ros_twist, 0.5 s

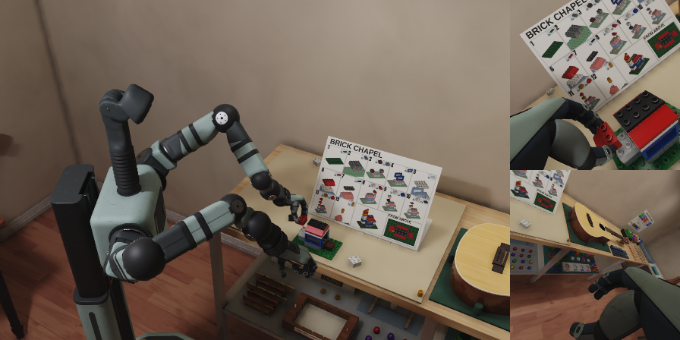R 513 -272 333, -1 0 -100, 100 8 -1, 45, tips 12 10 104, 19 68 105, 5 68 105, -8 34 55. L 570 205 108, 27 -16 -95, -53 -85 -1, 26, tips 13 -19 104, 19 -58 105, 6 -58 105, -9 -36 47. Base. Camera 427 -1229 1335, -1 81 -58, 100 -1 -2

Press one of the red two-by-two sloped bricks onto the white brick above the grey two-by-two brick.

right_twist: {linear: {x: 0.000, y: 0.001, z: 0.000}, angular: {x: 0.00, y: 0.00, z: 0.00}}
right_gripper: {position: 0.045}
right_thumb: {thumb_x: 0.000, thumb_y: 0.000, thumb_z: 0.000}
right_index: {index_x: 0.000, index_y: 0.000, index_z: 0.000}
right_middle: {middle_x: 0.000, middle_y: 0.000, middle_z: 0.000}
right_ring: {ring_x: 0.000, ring_y: 0.000, ring_z: 0.000}
left_twist: {linear: {x: 0.006, y: -0.003, z: -0.021}, angular: {x: 0.00, y: 0.00, z: 0.00}}
left_gripper: {position: 0.011}
left_thumb: {thumb_x: 0.000, thumb_y: 0.000, thumb_z: 0.000}
left_index: {index_x: 0.000, index_y: 0.000, index_z: 0.000}
left_middle: {middle_x: 0.000, middle_y: 0.000, middle_z: 0.000}
left_ring: {ring_x: 0.000, ring_y: 0.000, ring_z: 0.000}
cmd_vel: {linear: {x: 0.000, y: 0.000}, angular: {z: 0.000}}
